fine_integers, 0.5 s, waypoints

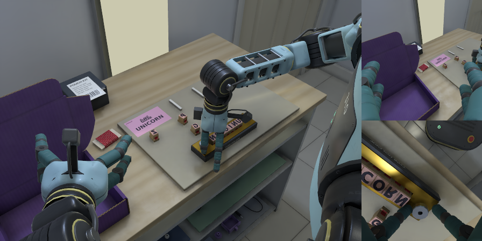R 368 -176 53, 0 1 -100, -31 95 1, 112, tips 19 -92 115, 19 92 115, -19 23 130, -19 -22 131. L 466 166 319, 54 -77 -34, -83 -54 -12, 112, tips 19 66 131, 19 -66 131, -19 -66 131, -19 66 131. Base. Camera 172 415 720, 32 -65 -68, -89 -45 1
36842,-17625,5254,-4991,31008,141,11170,1860,-9214,11519,1857,9181,11526,-1857,2293,13040,-1857,-2244,13082,46579,16586,31888,19287,-11620,14482,11170,1857,6612,13103,1857,-6614,13101,-1857,-6615,13101,-1857,6615,13100,0,0,0

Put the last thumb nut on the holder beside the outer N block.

36912,-17828,5229,-4943,31021,143,11143,1859,-9165,11518,1857,9176,11532,-1857,2288,13050,-1857,-2244,13012,46600,16519,31887,19289,-11632,14490,11170,1857,6612,13103,1857,-6616,13100,-1857,-6616,13100,-1857,6616,13100,-21,-22,-3
